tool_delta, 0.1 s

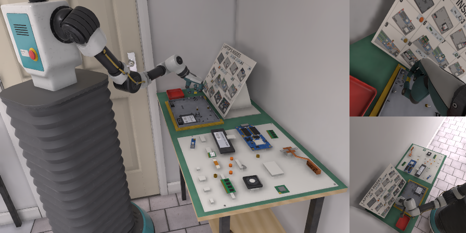R 72 600 1415, 1 100 1, 98 -1 18, 5, tips 18 32 107, 18 60 107, 6 45 64, -10 42 57, -22 41 52. Base. Camera 642, -3 46 89, 100 7 0

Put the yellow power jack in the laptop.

R500499519497501499496t500502499i500495498m500500500r500500500l501499500
